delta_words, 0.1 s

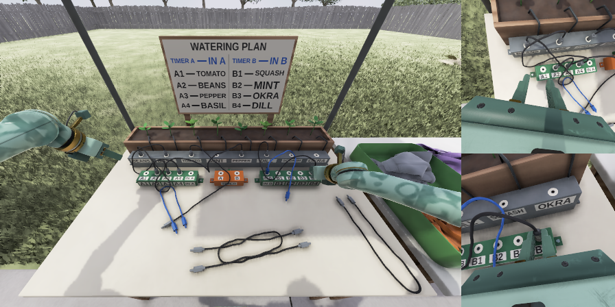R 362 505 435, 1 70 71, 100 -2 0, 14. L -420 380 399, 16 87 47, 94 1 -34, 34. Base. Head 0 43. Camera 574, 0 68 73, 100 0 0

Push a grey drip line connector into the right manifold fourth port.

R down 10 near 1 tipaway 0 close 14 L right 0 B500500500
